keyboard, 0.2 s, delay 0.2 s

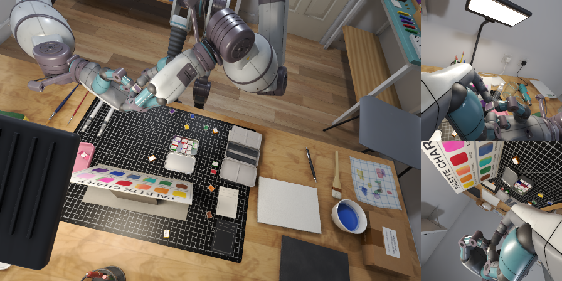R -106 392 336, 74 -64 -23, 60 77 -21, 3, tips 24 41 133, 27 74 136, 9 56 79. L -114 403 334, -76 63 16, 20 0 98, 11, tips 24 -36 133, 26 -80 135, 9 -54 92. Base. Camera 654, 15 87 47, 99 -17 0

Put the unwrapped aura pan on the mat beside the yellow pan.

R> x3 L> x7 thumb 0 -5 0 index 1 4 0
